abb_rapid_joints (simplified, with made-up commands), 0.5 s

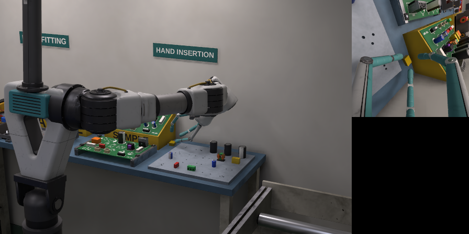R joints 92 32 -95 57 139 -62 -33, 761 -88 856, 7 76 -65, 72 41 56, 43, tips 0 -28 199, 24 14 199, -24 14 199. Torso joints 281. Base. Camera -1133 -1052 1604, 85 43 -30, 46 -89 0
MoveAbsJ [92.0,32.3,-95.3,57.0,139.4,-62.2,-33.3], v10, fine, tool0;
g_MoveTo 42.7;
Set_thumb [0.0,-27.7,199.2];
Set_index [23.9,14.0,199.4];
Set_middle [-24.1,14.0,199.5];
Set_torso [280.6];
Set_base [0.0,0.0,0.0];

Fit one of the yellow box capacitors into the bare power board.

MoveAbsJ [81.1,27.2,-78.4,39.4,140.9,-70.3,-23.4], v150, fine, tool0;
g_MoveTo 42.9;
Set_thumb [0.0,-27.5,199.1];
Set_index [23.6,14.0,199.3];
Set_middle [-24.1,14.1,199.4];
Set_torso [281.5];
